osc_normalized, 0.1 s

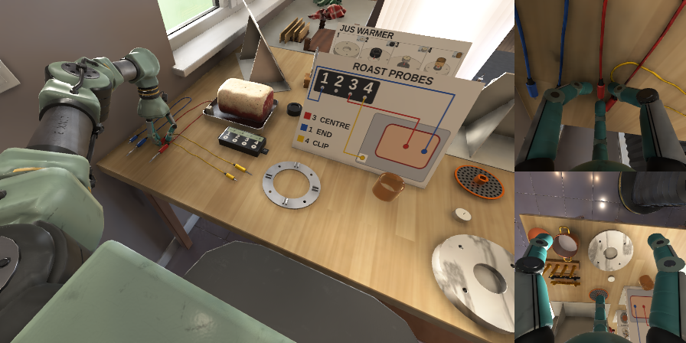R 334 -430 1123, 0 0 -100, 42 91 0, 142, tips 0 -82 147, 71 41 147, -71 41 147. L 478 588 878, -22 -7 -97, 74 -66 -12, 27, tips 0 21 147, 19 -11 146, -19 -11 146. Base. Head 25 51. Camera 94 32 1420, 57 27 -78, 43 -90 0

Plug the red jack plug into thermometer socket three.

[0.000, 0.000, 0.000, 0.000, 0.000, 0.000, -1.00, 0.000, 0.000, 0.000, 0.000, 0.000, 0.000, 0.000, 0.000, 0.000, 0.005, 0.001, -0.001, 0.016, -0.049, 0.000, 0.64, 0.000, -0.017, -0.004, -0.010, 0.006, 0.000, 0.010, 0.007, 0.000, 0.000, 0.000, 0.000, 0.000, 0.000]
